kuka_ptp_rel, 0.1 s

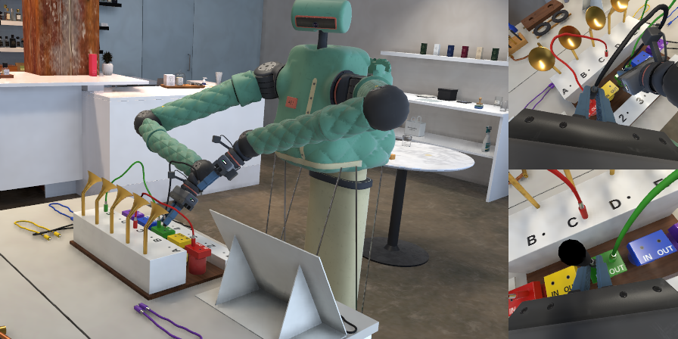R joints 63 39 -94 120 -161 87 -81, 687 -85 132, 64 -11 -76, -17 -98 -1, 12. L joints 97 45 -118 134 -155 55 -122, 648 58 284, 63 -37 -68, -72 -61 -33, 13. Torso joints 792. Base. Camera 1687 1411 780, -66 -71 -25, -74 67 6

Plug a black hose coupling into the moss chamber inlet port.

R: PTP_REL {A1 -0.10, A2 -0.03, A3 -0.08, A4 -0.21, A5 -0.14, A6 -0.19, A7 0.02}
R: GRIP(0.0)
L: GRIP(0.2)
